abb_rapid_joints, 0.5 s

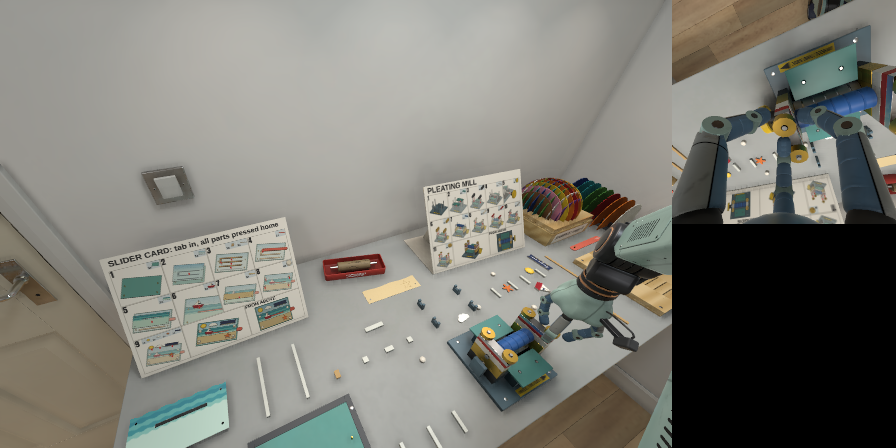R joints 44 18 105 9 50 -106, 327 -322 127, 1 0 -100, 55 83 0, 36, tips 0 -26 147, 23 13 147, -23 13 147. Torso joints 227. Base. Camera 62 201 668, 79 -8 -60, -10 -100 0
MoveAbsJ [44.0,18.0,104.9,9.3,50.1,-106.1], vmax, fine, tool0;
g_MoveTo 36.4;
Set_thumb [0.0,-26.1,146.6];
Set_index [22.5,12.9,146.8];
Set_middle [-22.9,13.2,146.9];
Set_torso [226.5];
Set_base [0.0,0.0,0.0];

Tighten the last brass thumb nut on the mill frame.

MoveAbsJ [43.9,17.8,105.1,9.0,49.7,-164.0], vmax, fine, tool0;
g_MoveTo 36.2;
Set_thumb [0.0,-26.4,146.7];
Set_index [22.4,12.9,146.8];
Set_middle [-22.8,13.2,146.9];
Set_base [0.0,0.1,0.0];
